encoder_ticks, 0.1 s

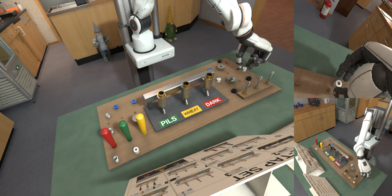R joints -26 30 97 38 43 -95, 583 378 44, 0 0 -100, 29 96 0, 25, tips 21 44 177, 34 90 178, 9 90 178, -14 57 93, -31 55 85. Torso joints 462. Base. Camera 1019 -283 518, -70 16 -70, 36 92 -14
1757,2384,3155,2475,2534,972,25,21,44,177,34,90,178,9,90,178,-14,57,93,-31,55,85,462,0,0,2048

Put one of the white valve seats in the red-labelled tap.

1757,2390,3156,2483,2529,965,25,21,43,177,34,89,178,9,89,178,-14,57,94,-30,55,85,462,0,0,2048
